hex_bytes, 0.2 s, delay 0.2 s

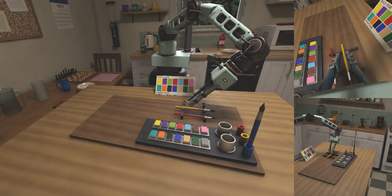R 186 310 574, -62 76 19, 29 0 96, 21. Base. Camera 383, -2 45 89, 100 4 0

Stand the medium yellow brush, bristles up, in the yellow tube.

77A8068A0800800800D93800800800
